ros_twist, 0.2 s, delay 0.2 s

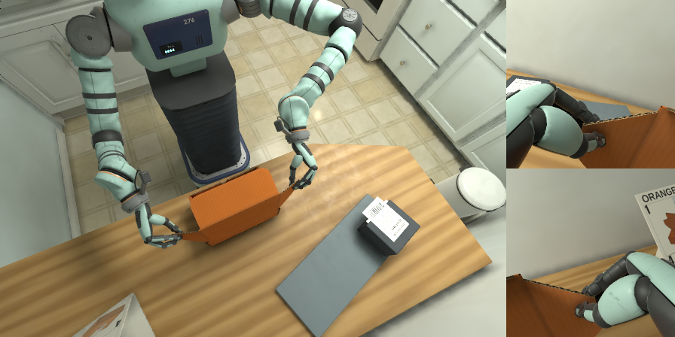R 643 -187 1030, 46 71 -54, 85 -52 3, 0, tips 11 33 104, 17 43 106, 4 45 105. L 631 138 1030, 51 -67 -55, -81 -59 -3, 0, tips 12 -35 104, 19 -44 105, 4 -47 106. Base. Camera 791 -49 1662, -36 15 -92, 38 93 0

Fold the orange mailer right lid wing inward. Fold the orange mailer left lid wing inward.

right_twist: {linear: {x: -0.062, y: 0.058, z: -0.006}, angular: {x: -0.05, y: -0.18, z: -0.50}}
right_gripper: {position: 0.000}
right_thumb: {thumb_x: 0.000, thumb_y: 0.000, thumb_z: 0.000}
right_index: {index_x: 0.001, index_y: -0.001, index_z: -0.006}
right_middle: {middle_x: 0.000, middle_y: 0.000, middle_z: 0.000}
left_twist: {linear: {x: -0.056, y: -0.061, z: -0.007}, angular: {x: 0.07, y: -0.16, z: 0.49}}
left_gripper: {position: 0.000}
left_thumb: {thumb_x: 0.000, thumb_y: 0.000, thumb_z: 0.000}
left_index: {index_x: 0.000, index_y: 0.000, index_z: 0.000}
left_middle: {middle_x: 0.000, middle_y: 0.000, middle_z: 0.000}
cmd_vel: {linear: {x: 0.000, y: 0.000}, angular: {z: 0.00}}
